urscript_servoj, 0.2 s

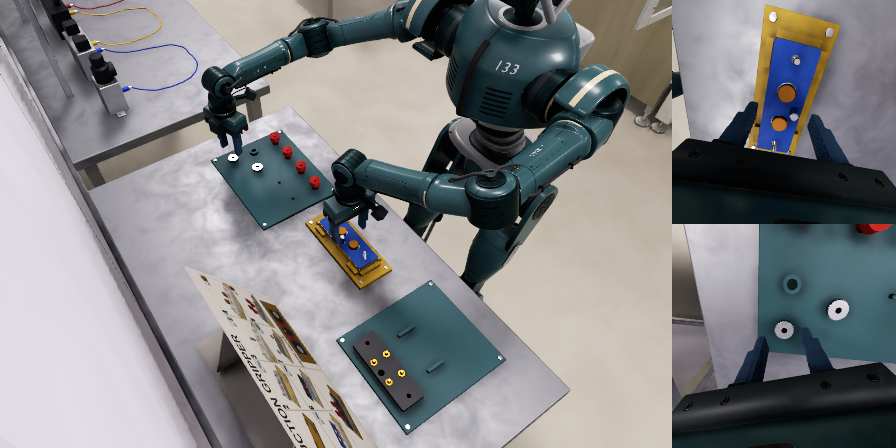R joints 57 49 -51 64 -114 92 -11, 538 -431 63, 0 0 -100, -32 95 0, 43. L joints 90 10 -108 85 -88 73 -17, 454 -6 74, -1 0 -100, 100 -2 -1, 66. Torso joints 451. Base. Camera 911 584 1035, -36 -51 -78, -82 58 0
servoj([0.9969, 0.8548, -0.8939, 1.1225, -1.9958, 1.6007, -0.1920]) # right
rq_move(156) # right
servoj([1.5778, 0.1758, -1.8801, 1.4809, -1.5293, 1.2658, -0.2962]) # left
rq_move(102) # left
set_torso([0.451])
set_base([0.000, 0.000, 0.0000])

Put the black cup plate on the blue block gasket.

servoj([1.6060, 0.2397, -1.8668, 1.5071, -1.5089, 1.2887, -0.3400]) # left
